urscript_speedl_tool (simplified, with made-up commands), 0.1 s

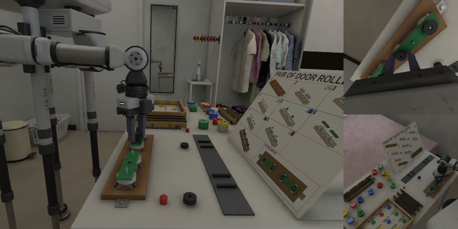R -97 217 573, 0 100 0, 54 0 84, 33. Base. Camera 274, 1 25 97, 100 -4 0

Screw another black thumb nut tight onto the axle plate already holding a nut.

speedl(in_tool([0.000, 0.000, 0.000, -0.02, -0.02, -1.14]), a=5)
rq_move(255)
set_base([0.000, 0.000, 0.00])
